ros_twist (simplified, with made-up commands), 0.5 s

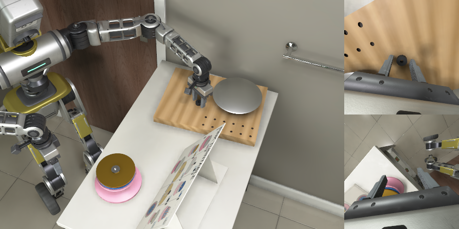R 441 -141 172, 1 1 -100, -100 0 -1, 82. L 474 518 50, -1 -1 -100, -100 3 1, 44. Base. Camera 1268 -266 1307, -50 40 -77, 63 78 -1

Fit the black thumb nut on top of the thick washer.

right_twist: {linear: {x: 0.000, y: 0.000, z: 0.000}, angular: {x: 0.00, y: 0.00, z: 0.00}}
right_gripper: {position: 0.082}
left_twist: {linear: {x: 0.000, y: 0.000, z: -0.002}, angular: {x: 0.00, y: 0.00, z: 0.00}}
left_gripper: {position: 0.014}
cmd_vel: {linear: {x: 0.000, y: 0.000}, angular: {z: 0.000}}
